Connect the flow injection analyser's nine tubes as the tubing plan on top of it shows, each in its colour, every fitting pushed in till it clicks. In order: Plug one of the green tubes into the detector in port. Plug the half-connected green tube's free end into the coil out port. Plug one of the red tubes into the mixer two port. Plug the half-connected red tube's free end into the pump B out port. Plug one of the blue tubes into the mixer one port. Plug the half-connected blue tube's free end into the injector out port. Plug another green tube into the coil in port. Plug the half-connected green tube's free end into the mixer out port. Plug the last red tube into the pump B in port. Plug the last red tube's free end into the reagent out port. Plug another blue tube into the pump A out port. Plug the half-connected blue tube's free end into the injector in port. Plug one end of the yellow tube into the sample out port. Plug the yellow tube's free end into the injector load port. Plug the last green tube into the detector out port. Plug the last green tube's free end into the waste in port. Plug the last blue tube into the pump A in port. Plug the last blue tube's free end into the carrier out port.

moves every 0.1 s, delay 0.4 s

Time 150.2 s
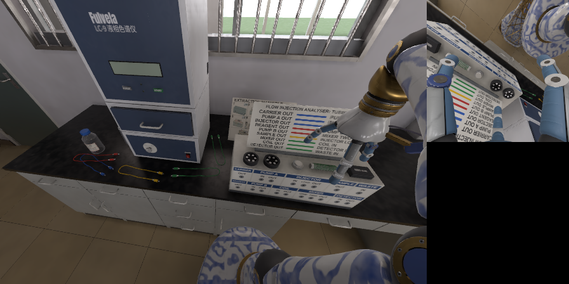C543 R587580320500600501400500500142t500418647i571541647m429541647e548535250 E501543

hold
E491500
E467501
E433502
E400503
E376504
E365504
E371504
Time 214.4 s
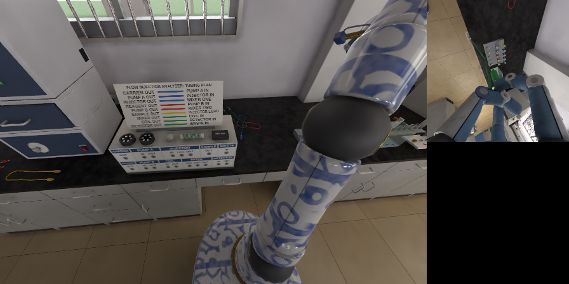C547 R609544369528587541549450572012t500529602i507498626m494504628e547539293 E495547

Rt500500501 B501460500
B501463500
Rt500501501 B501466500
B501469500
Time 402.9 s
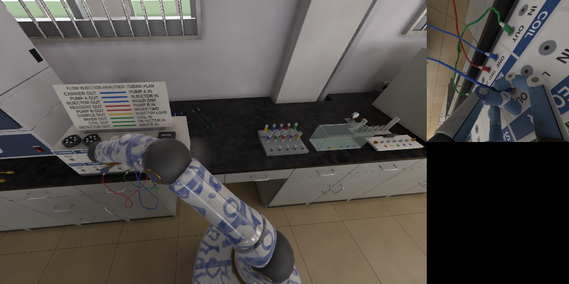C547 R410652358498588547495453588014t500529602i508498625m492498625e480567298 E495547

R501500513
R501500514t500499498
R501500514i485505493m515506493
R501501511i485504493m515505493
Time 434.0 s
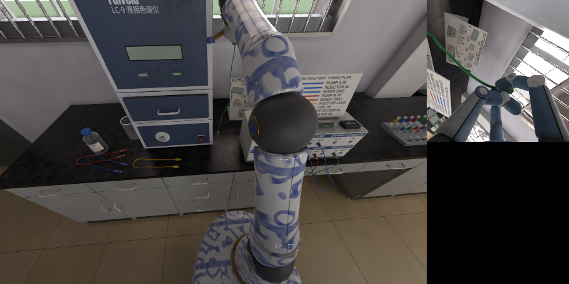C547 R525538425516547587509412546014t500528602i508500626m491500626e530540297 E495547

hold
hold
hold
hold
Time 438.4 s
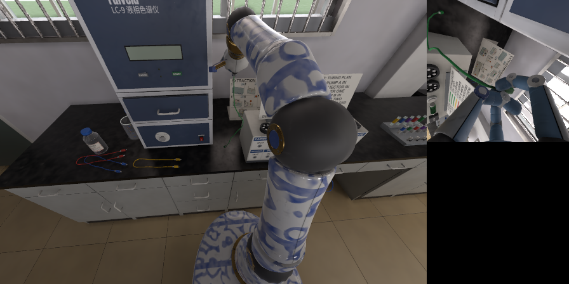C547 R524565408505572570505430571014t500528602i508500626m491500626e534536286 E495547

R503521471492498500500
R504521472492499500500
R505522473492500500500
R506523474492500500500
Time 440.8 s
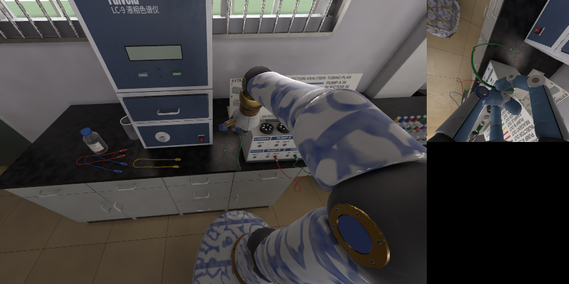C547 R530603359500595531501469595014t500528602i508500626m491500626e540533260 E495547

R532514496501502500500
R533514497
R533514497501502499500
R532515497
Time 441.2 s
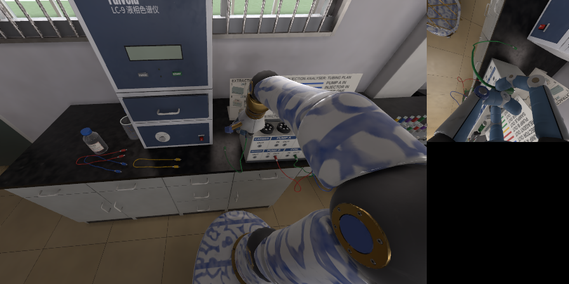C547 R536606358500595531502469595014t500528602i508500626m491500626e541534259 E495547

R531516498501502500500
R531518500501501500500
R530520501502500499500
R528521502502500499500
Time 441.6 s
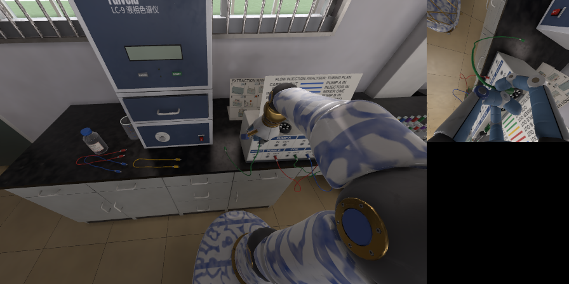C547 R550612357501595532504468595014t500528602i508500626m491500626e542534258 E495547

R528522503502500499500
R528523504503499500500
R527524505503499500500
R527524505503499499500
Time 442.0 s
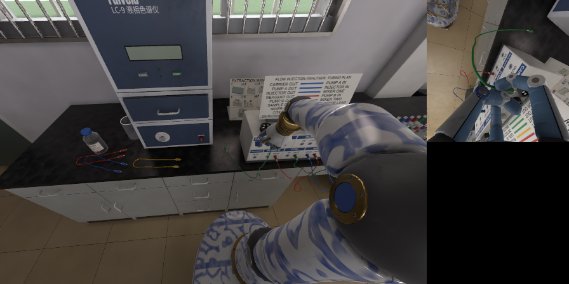C547 R563620357501594534504466594014t500528602i508500626m491500626e542533262 E495547

R528524505503499499500
R527523505503499499500
R527523506503499500500
R526524507503499500500
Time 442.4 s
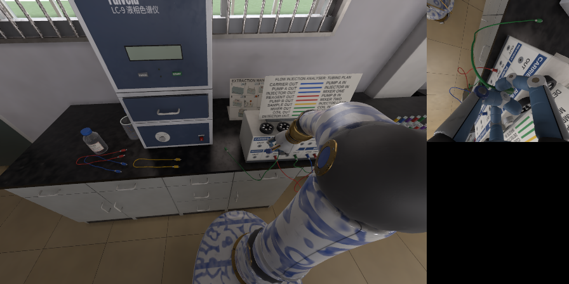C547 R574629359500593537504463593014t500528602i508500626m491500626e543534271 E495547

R526524508504498500500
R525524509504497500500
R524524510504497499500
R525524511504497499500
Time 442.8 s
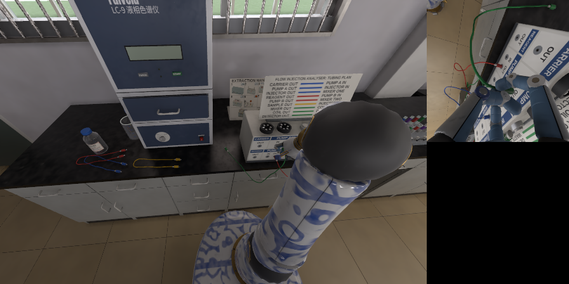C547 R587641362500591541502459591014t500528602i508500626m491500626e545536283 E495547

R524523511504498500500
R522522510504498500500
R519519508504498500500
R511510505
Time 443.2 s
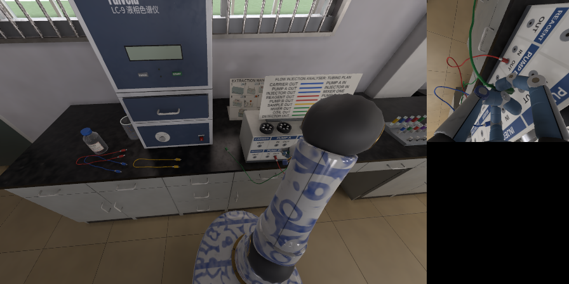C547 R596650366499589545498455589014t500528602i508500626m491500626e552540296 E495547

R503502502
hold
hold
hold
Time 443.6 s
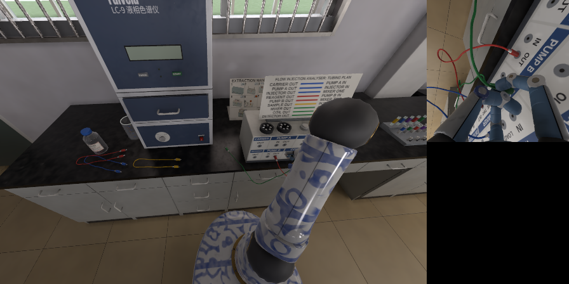C547 R607660370497587549496450587014t500528602i508500626m491500626e562547305 E495547

hold
R499500501
R499500501
hold
hold
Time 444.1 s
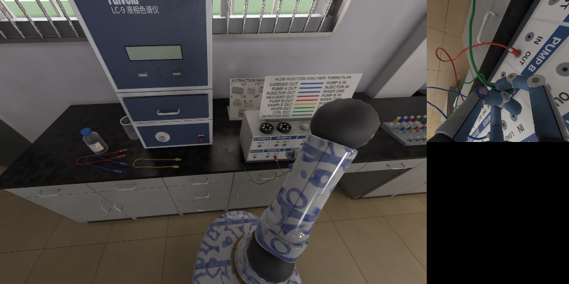C547 R607660371497587550495450586014t500528602i508500626m491500626e563548305 E495547

R503507503499500500500
R507515506498500500500
R508522508498500500500
R508524508498500500500
R506525506
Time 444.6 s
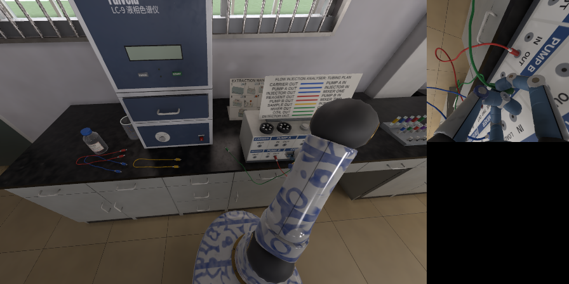C547 R607660371497587550495450586014t500528602i508500626m491500626e563548306 E495547

R503523505
R501518504
R500513502
R500508501
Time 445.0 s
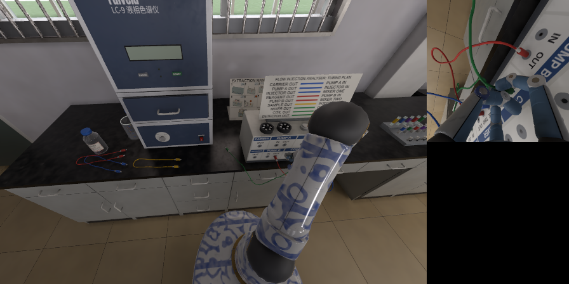C547 R609667373497588548495452588014t500528602i508500626m491500626e567554312 E495547

R500502500
hold
hold
R500499502
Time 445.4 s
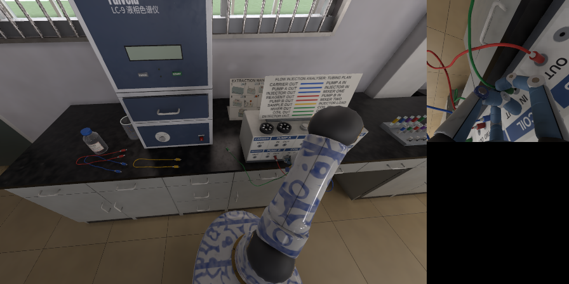C547 R610676376497588547495453588014t500528602i508500626m491500626e571559316 E495547

R500499504
R501500505
R502501505
R502501506
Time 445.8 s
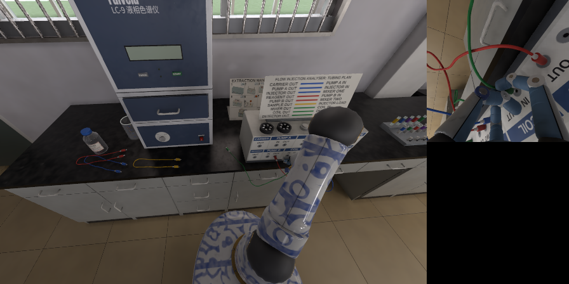C547 R610677376497588547495453588014t500528602i508500626m491500626e572559316 E495547

R501501506
R501501505
R500500504
R499497504
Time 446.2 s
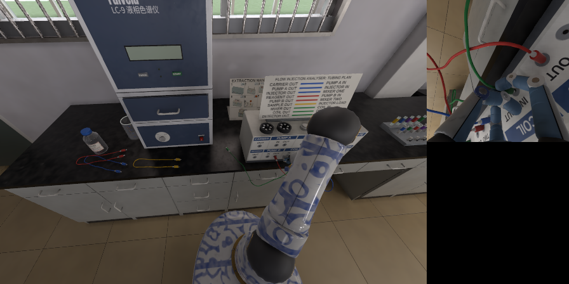C547 R611677377497588547495453588014t500528602i508500626m491500626e572560317 E495547

R498495504
R498496505
R498498505
hold
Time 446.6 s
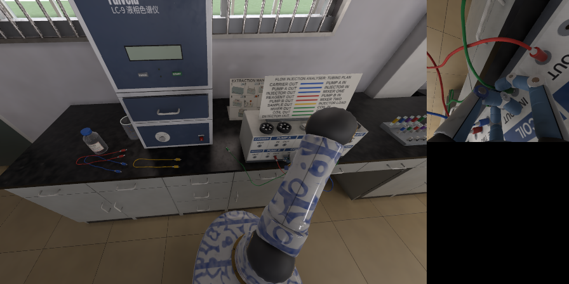C547 R611678380497588547495453588014t500528602i508499626m491500626e572561318 E495547

R499499504
hold
hold
hold
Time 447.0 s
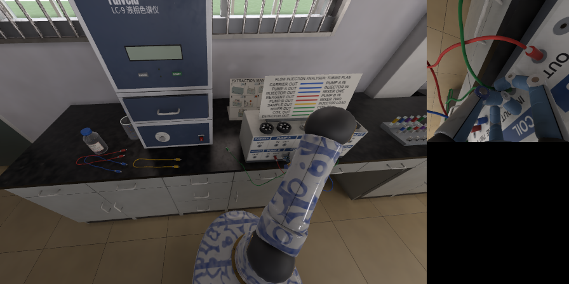C547 R611677380497588547496453588014t500528602i508498625m491498625e571560318 E495547

R498500507
R497500510
R497500512
R497500513
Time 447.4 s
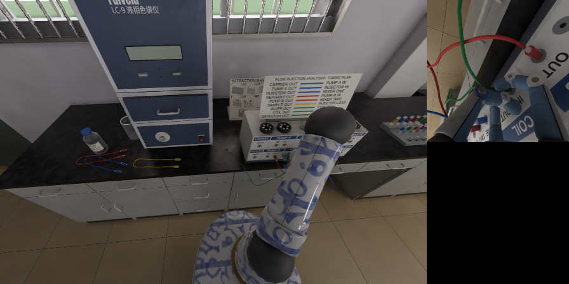C547 R611677381497588547496453588014t500528602i508498625m491498625e571560318 E495547

R496500513t500500498
R496500510
Rt500500499
R497500508
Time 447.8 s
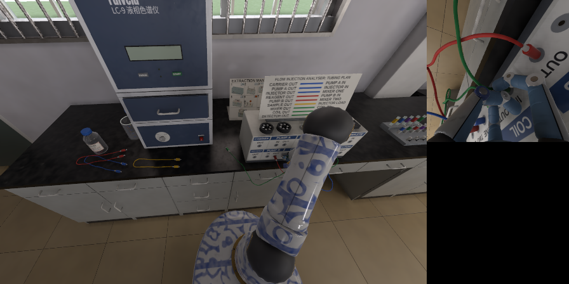C547 R610677383497588547496453588015t500528602i508495623m491495623e570561320 E495547

R499500504t500500501
R501500499
R501500495
R500500494
R500500496
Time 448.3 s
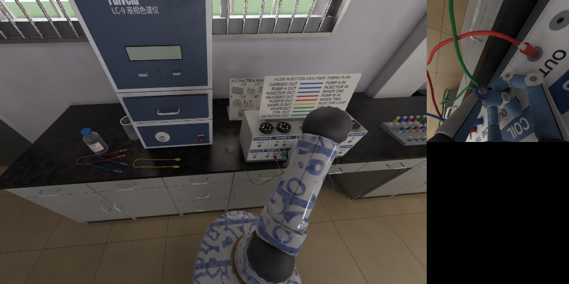C547 R610677384497588547496453588017t500528601i507494622m491494622e570561320 E495547

hold
hold
hold
hold
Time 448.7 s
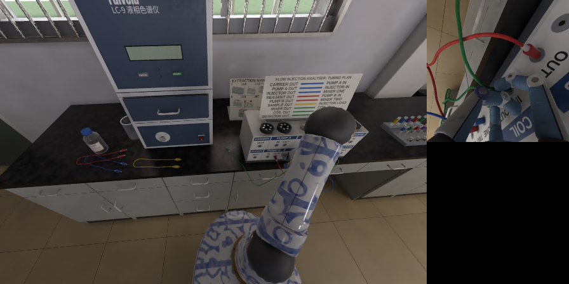C547 R611677381497588547495452588014t500528602i508499625m491499625e571561318 E495547

Ri506503507m494503507
Ri514509510m486509510
Rt500500501i513512510m487512510
Ri513513508m487514508
Ri504504505m491510506
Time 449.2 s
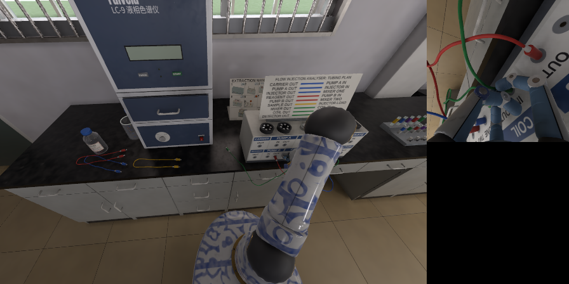C547 R611677381497588547495453588014t500528601i508500626m491500626e571561318 E495547

Ri500499504m495503505
Rt500500499i498496503m501494504
Rt500500498m503487502
Rm501483501
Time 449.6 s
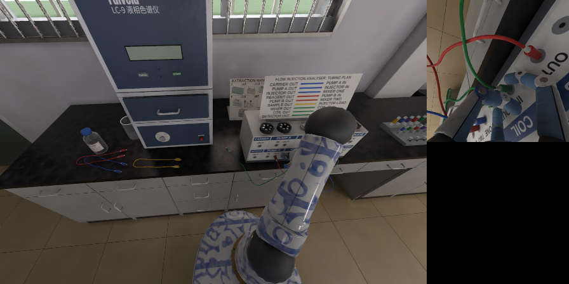C547 R611677381497588547495453588033t500528602i521511637m481511636e571560318 E495547

Ri499499500m502482500
Rt500500501m498486499
Rm496497500
Rt500500502m493510500
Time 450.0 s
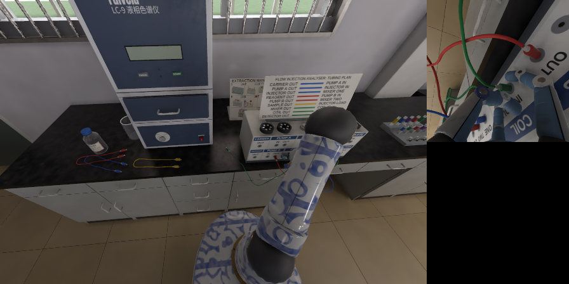C547 R611676381498588548495452588034t500528601i522510641m480512641e571560318 E495547

R501496499t500500501m499518499
R501489498m499518499
R501484496m498518499
R500481493i498500503m499503504
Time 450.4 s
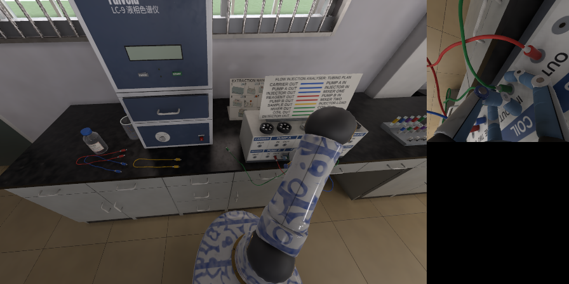C547 R611677381497588547495453588030t500529601i521509642m483495640e571560318 E495547

R500479491i496500503m503493503
R500478490i496500503m505489502
R500484492i497500502m503494503
Ri499500502
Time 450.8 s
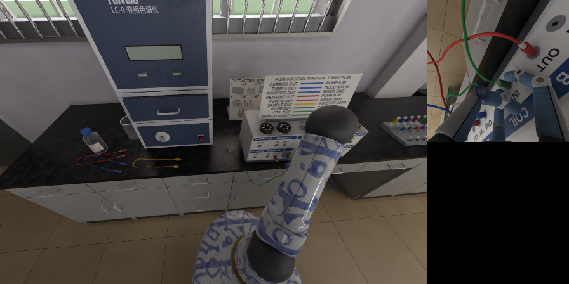C547 R611674380497588547495453588033t500529602i521509642m483514639e569558316 E495547

Rm499500503
R500500500m499500502
Rt500498502i498499498m501499499
R498495497t500474523i498499486m501499488
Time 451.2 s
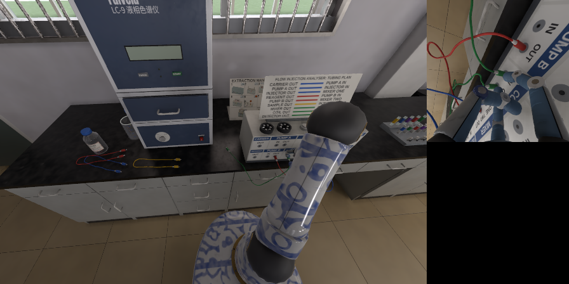C547 R611665376497588547495453588028t500529602i517510645m484509643e566553312 E495547

R495488492t500460527m500500488
R482487488499499500500t500466521m499501490
R466491489498499500500t500477510
R454494490497499500500t500489505
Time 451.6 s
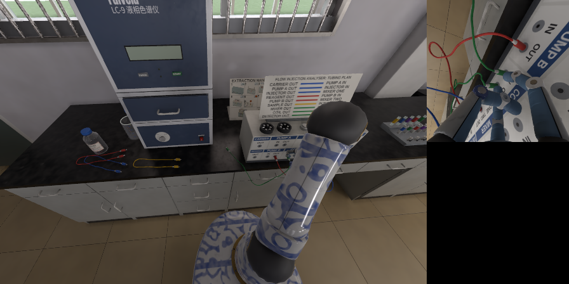C547 R611664376497588547495453588028t500528603i517509646m484509646e566553311 E495547

R447496489497499500500t500493503
R444496488497499500500
R444496489497499500500t500500499
R447498492497498500500
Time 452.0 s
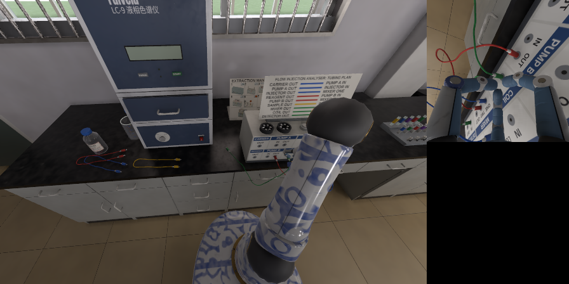C547 R603660372497589546495454588015t500488631i515508633m485509633e561547306 E495547

R448501497497497500500
R449504504497497500500
R452508510498496500500
R452510513499495500500
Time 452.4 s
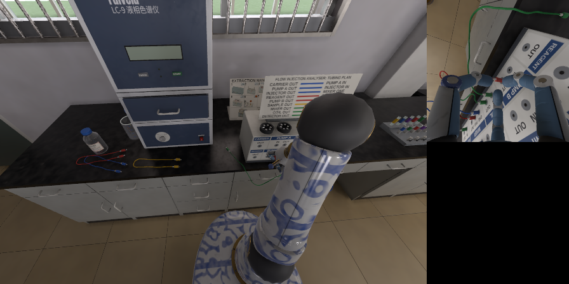C547 R580658367497590543493457590020t500481634i515509633m484509632e550541298 E495547

R453510514499495501500e481506514
R454510515499495501500
R456510517499495500500
R464510518500495500500
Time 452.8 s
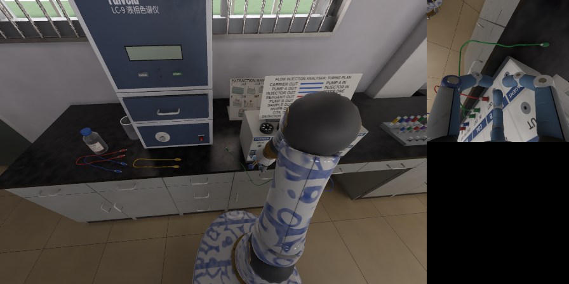C547 R558660368496592540489460591019t500482633i515509633m484509632e542539296 E495547

R473509521501496500500
R484509524501497501500
R491510527502498501500
R495510530503498501500
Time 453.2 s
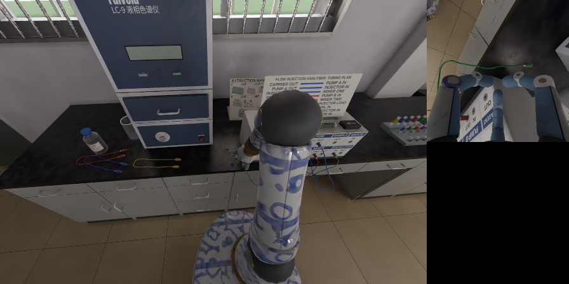C547 R538665374493592537483462591019t500482633i515509633m484509632e533542302 E495547

R497510532503498501500
R498510532503498501500
R498510532504498501500
R499509531
